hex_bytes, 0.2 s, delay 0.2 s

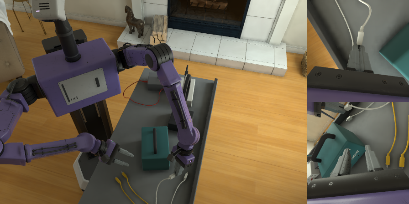R -139 1013 542, 79 61 -6, -44 51 -74, 36. L 84 1048 497, -18 93 -31, -56 16 81, 3. Base. Camera 1140, -2 75 66, 100 2 0

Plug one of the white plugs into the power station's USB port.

8FE84181E97B74D84D9F392182177585B82E9B4FFF800800800
